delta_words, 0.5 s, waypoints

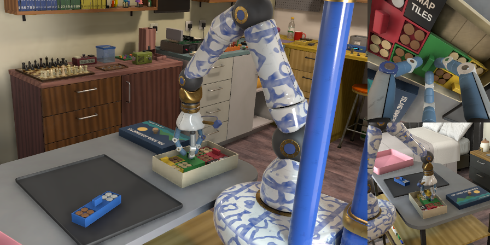R 46 557 1264, 4 100 6, -76 7 -65, 24, tips 0 -21 146, 16 11 146, -16 11 146. Base. Camera 1468, 2 34 94, 100 -5 0

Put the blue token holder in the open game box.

R left 40 up 40 near 40 tipnear 2 cw 10 tipleft 1 open 32t500485500i515507501m485507501 B500500500
